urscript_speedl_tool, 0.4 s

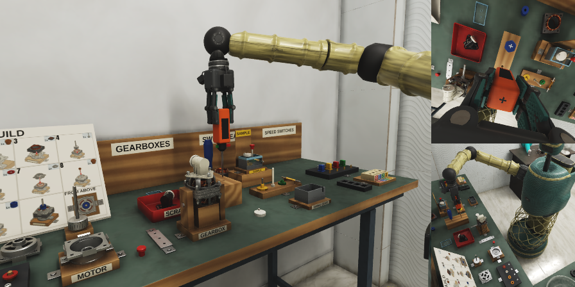R 14 44 862, 0 100 -1, 84 0 55, 42. Base. Camera 315, 0 14 99, 100 3 0

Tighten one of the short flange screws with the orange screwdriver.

speedl(in_tool([-0.086, -0.036, -0.190, 0.00, 0.00, 0.00]), a=5)
rq_move(183)
set_base([0.000, 0.000, 0.000])
